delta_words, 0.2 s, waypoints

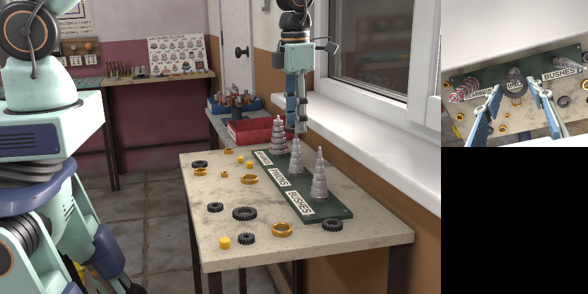R 163 257 975, 0 100 0, 17 0 -99, 55. Base. Camera 1206, -2 30 95, 100 6 0

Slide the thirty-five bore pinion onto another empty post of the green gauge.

R down 41 tipaway 0 close 11 B500500500
